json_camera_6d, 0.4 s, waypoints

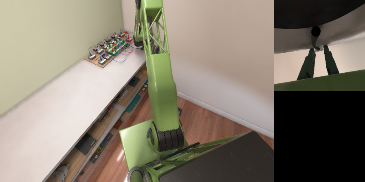R 191 -499 1102, 74 -8 67, -52 -70 49, 25. Base. Head -20 55. Camera 632, 0 -57 -82
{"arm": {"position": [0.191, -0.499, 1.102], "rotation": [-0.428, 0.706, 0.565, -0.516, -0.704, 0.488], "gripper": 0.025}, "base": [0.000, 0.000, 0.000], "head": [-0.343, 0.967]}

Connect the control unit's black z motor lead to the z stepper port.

{"arm": {"position": [0.191, -0.499, 1.102], "rotation": [-0.428, 0.707, 0.563, -0.518, -0.702, 0.488], "gripper": 0.000}, "base": [0.000, 0.000, 0.000], "head": [-0.341, 0.967]}
